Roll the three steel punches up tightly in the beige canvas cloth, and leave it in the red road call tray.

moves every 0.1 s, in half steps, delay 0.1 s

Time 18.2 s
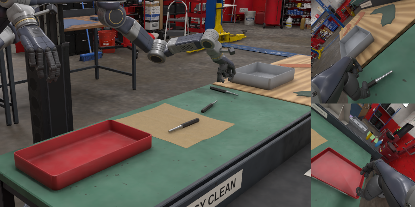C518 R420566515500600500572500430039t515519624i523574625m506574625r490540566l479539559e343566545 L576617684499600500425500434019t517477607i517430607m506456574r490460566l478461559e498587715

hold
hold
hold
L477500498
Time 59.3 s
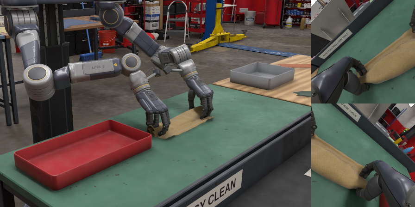C518 R497624557500600500571499430034t514518624i524567625m506568625r490540566l479539560e403581552 L536623597500600500429500570028t515477625i524433625m506434625r490459566l479461560e504590692

R502504497i500496501m500496501 Lt500495500i500504500m500504500
Rt500507500i500496500m500496500 L501502498i500504500m500504500
R501506498t500506500i500495500m500495500 L501502498t500496500i500504500m500504500
R501506498t500506500i500495500m500495500 L501502498t500495500i500504500m500504500
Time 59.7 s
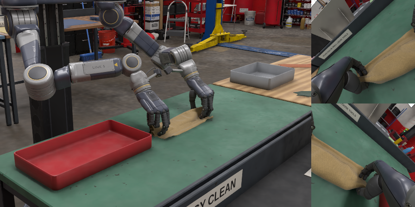C518 R498623556500600499571499430024t515522625i524561625m506562625r490540566l479539560e403581552 L537623597500600500429500570017t515471624i524439625m506439625r490459566l479461560e504590691

Rt500507500i500495500m500495500 L501502498t500494500i500504501m500504501
R501506496t500508499i500495500m500495500 L502502497t500495500i500504500m500504500e507492498
Rt500509499i500494500m500495500 Lt500494500i500505500m500505500
Rt500509499i500494500m500495500 Lt499494500i500506500m500505500
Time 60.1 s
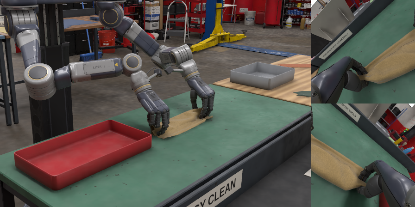C518 R498623556500600500571500430015t515525625i524556626m506556625r490540566l479539560e404581553 L538623596500600500429500570008t516467625i524444626m506444625r490459566l479461560e505589691

Ri500494499m500495500 L497504500t499492499m500505500
Rt500507500i500495499m500495500 Lt499496499i500507499m500506500
Rt500508500m500494500 Lt500493498i499505498m500502499
Rt500509499 Lt501481494i497508497m500506496r500500499l500500499
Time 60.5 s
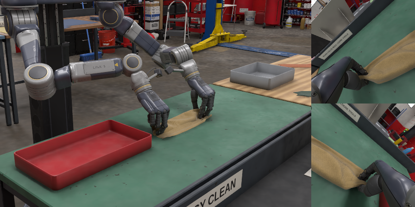C518 R499623556500600499571499430004t515530625i524549625m506550626r490540566l479539560e404581553 L538623596500600500429500570004t515467626i525448626m506448626r490459566l479461560e506589691

Rt501511497i498496499m499496498 Lt502468488i496511495m499511493r500500497l500500497
Rt502524492i496491496m498490494r500500498l500500498 Lt504460482i495515493m498515491
Rt503535486i495486494m498485491r500500497 Lr500500497l501500497
Rt504537484i495484493m499483490l501500497 Lr500500497
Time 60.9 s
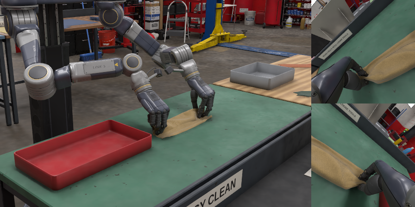C518 R499623556500600499571499430002t515531626i523548625m505549626r490540565l479539559e404581553 L538623596500600500429500570001t515466626i524452625m507449625r490459564l479461557e506589691

Ri495484492r500500497 Lr500500497l501499498
R498506499r500500497l501501497 Lr500500497l500500498
R497498500r500500497 L498494499l500500498
R496484502i494486493r500500497l500500498 L497482500r500499497l500500498
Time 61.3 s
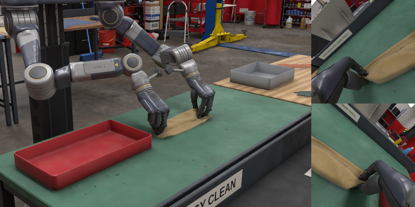C518 R499623556500600499571499430001t515532625i524547625m506549626r490540561l480539556e404581553 L538623596500600500429500570001t516466626i525451625m508449625r490460560l479460554e506589691

R496468502r500500497l500500498 L496466502l500499498
R495454504l500500498 L495454504
R495450504r499501498l500501498 L495452504r499499499l500499499
R493454502e507478490 L495454504r499499499l500499499
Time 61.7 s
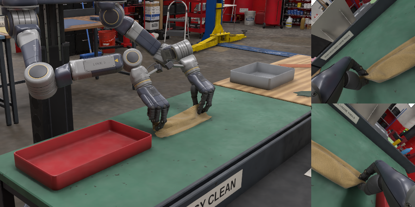C518 R498618556500600499571500430001t515532625i524548625m507549626r491540558l479540553e404579552 L537618596500600500429500570001t516465626i525450626m508449625r491459557l479460552e507587690

R494468501l500501499 L498468503
Rr500501499l500501499 Lr500499499
R497496500
Rr500502499
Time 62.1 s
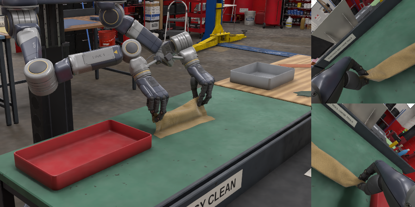C518 R498612556500600499571499430001t515532625i524548625m507549626r490541557l479541551e405576550 L537611596500600500429500570001t516465626i525450626m508449625r490458556l478459551e509585690

hold
hold
hold
R492472497 L491472498
R485444494 L485444494e521470485
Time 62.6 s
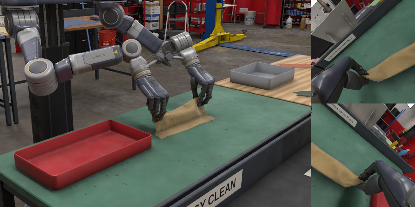C518 R498612557500600499571499430001t515532625i524548625m507549626r490543556l478541551e405576550 L537611597500600500429500570001t516465626i525450626m508449625r490457556l478459551e509585690

R476418489 L478418489e529454477
R469406485 L471404486e529450467
R458408476 L458404476e526450455
R443420466 L443418466e522452444
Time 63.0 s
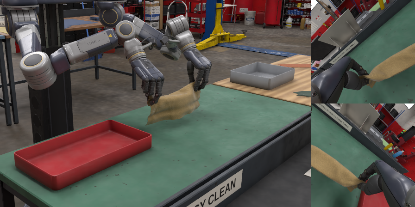C518 R493594554500600499571499430001t515532625i524548625m507549626r490543556l478541551e404570547 L532593594500600500428500570001t516465626i525450626m508449625r490457556l478459551e514577685

R427446454 L427446454e512464434
R416472443 L414472444e500476426
R411490439500498500500 L408488439e493482422
R409496438 L411496439500498500500e487484420
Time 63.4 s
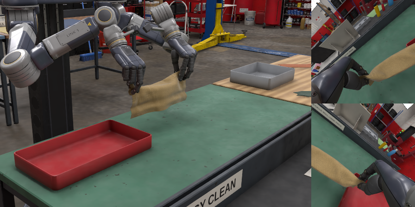C518 R477584543500600499571499430001t515532625i524548625m507549626r490543556l478541551e392567541 L516584583500600500429500570001t516465626i525450626m508449625r490457556l478459551e516569672

R411498439 L412498440e481486419
R412498440502498501500 L411498442e473486418
R412496440 L411498442e468484419
R411496439 L411496442e461484419
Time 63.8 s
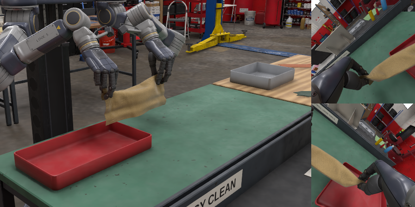C518 R457584530500600499572499431001t515532625i524548625m507549626r490543556l478541551e372572541 L496584570500600500428500569001t516465626i525450626m508449625r490457556l478459551e512565654

R412498440 L411496442500498500500e453484418
R414498439 L411496442e448482422
R412498440500498500500 L411498442e445482430
R414496441 L413498443e438480432
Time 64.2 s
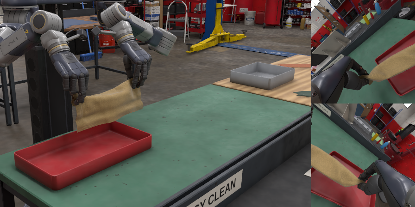C518 R438584516500600500572500431001t515532625i524548625m507549626r490543556l478541551e355575545 L476583557500600501427500568001t516465626i525450626m508449625r490457556l478459551e501562636

R416496443 L417496444e435480437
R420500446 L420498446e433484446
R434510454 L433510456499498502500e441490459
R452522467 L452524467e454496471
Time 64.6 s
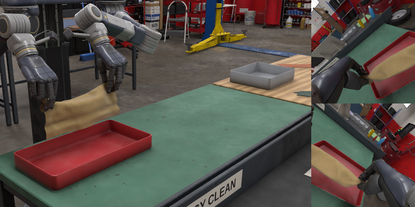C518 R420585504501600499573499432001t515532625i524548625m507549626r490543556l478541551e344577550 L458584544500600501427500568001t516465626i525450626m508449625r490457556l478459551e487557623

R476534482 L479536482
R496538495 L496540495
R503522502 L505528504
R500504503
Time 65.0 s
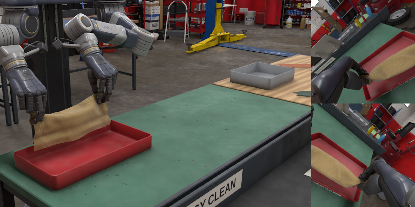C518 R416593500500600500573500432001t515532625i524548625m507549626r490543556l478541551e341581555 L453592540500600501426499568001t516465626i525450626m508449625r490457556l478459551e480559619

R498496503
hold
hold
hold
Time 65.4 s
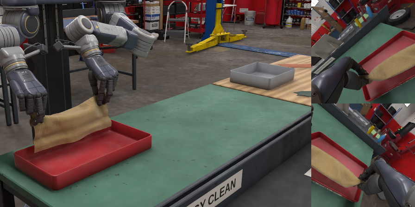C518 R415593500500600499573499432001t515532625i524548625m507549626r490543556l478541551e341582555 L453592540500600500427499568001t516465626i525450626m508449625r490457556l478459551e481560620

hold
hold
hold
hold
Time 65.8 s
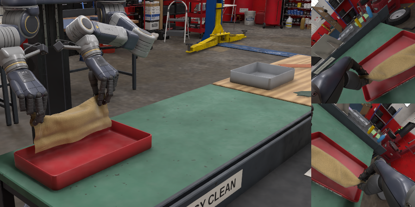C518 R415593500500600499573499432001t515532625i524548625m507549626r490543556l478541551e341582555 L453592540500600500427499568001t516465626i525450626m508449625r490457556l478459551e481560620

hold
R504520498 L504520498
R509542492 L512544491
R520554483 L520554483
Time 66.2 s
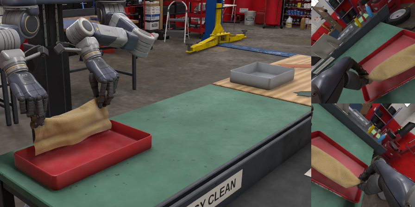C518 R416596499500600500573499432001t515532625i524548625m507549626r490543556l478541551e341583556 L454596540500600500426499568001t516465626i525450626m508449625r490457556l478459551e481561620

R529552474e520510497 L531552475
R537550470e526502489 L536550472
R538544469 L540546470
R538538469 L540540470
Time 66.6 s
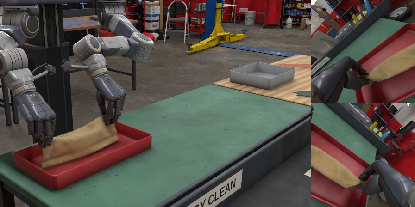C518 R423608493500600500573500432001t515532625i524548625m507549626r490543556l478541551e345585556 L460607533499600501426499568001t516465626i525450626m508449625r490457556l478459551e479565621

R535532469 L538532469
R532524474 L532524474
R523516482 L523518482
R505514496 L507516498
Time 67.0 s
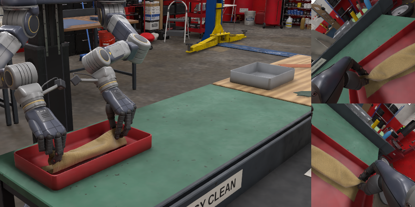C518 R430615486500600500573500432001t515532625i524548625m507549626r490543556l478541551e352585552 L468615527499600501426499568001t516465626i525450626m508449625r490457556l478459551e476566620

R490514510 L492514511
R480512520 L481510519
R477508525 L478508523498500499500e508508506
R477506525e480512517 L477506525
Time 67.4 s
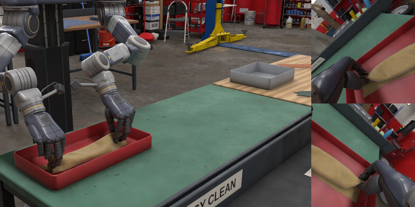C518 R428619488500600499573499431001t515533625i524548625m507549626r490543556l478541551e352588554 L466618528500600500426500568001t516465626i525450626m508449625r490457556l478459551e476568620

R478506523e480510517 L477506525
R479506522e484510518 L479508522
R480508520 L481508519
R489504512 L489502512
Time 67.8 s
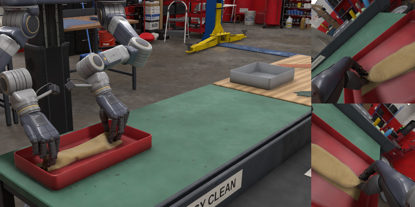C518 R423621492501600499573499431001t515533625i524548625m507549626r490543556l478541551e348591559 L461620533500600500426500568001t516465626i525450626m508449625r490457556l478459551e478570622

L495500506
R500498503
hold
hold
Rm498483490 Lt503463483i494516493
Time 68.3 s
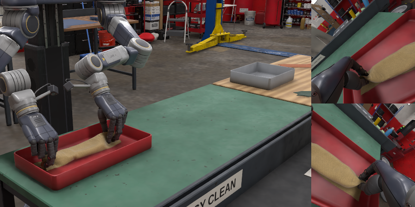C518 R422621493500600500573499432001t515533625i524548625m506549626r490543556l478541551e347592560 L460621533500600500426500568001t516465626i525450626m508449625r490457556l478459551e478570622

Rt503525490i498494497m499493494r500499502l500500501 Lt502474489i497507497m498506495r500501502l500501501
R500496503t501504497i500512501m500511498r500499504l501498505 L500496503t500497497i500488501m499490499r500501504l501501503
Rt500488499i500524501m500526501r500497507 Lt499514499i501480501m500479500r500501506l501502507
R500494503t500483500m499522499r500498507l500499506 L500494503t499519500i500479500m499479501r500501504l500501504
R500492503i499516499m500514499 L500494503t499517500i499484498
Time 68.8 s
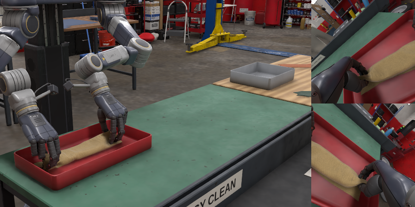C518 R422621493500600500573499432022t515529624i524565626m506568626r490540562l479539556e347591560 L460620534500600500427500568021t515471624i525436627m507433625r490459561l479461556e478570622

R500490503t500494500i499506499m500503499 L500492503t500506500i499493499m499496500r500500502l500500502
R498488503r500500502l500500501 L500488503r500500502l501501503
R496476505r500500501 L499476504r500500502
R495462506 L495460506r500500502l500500501
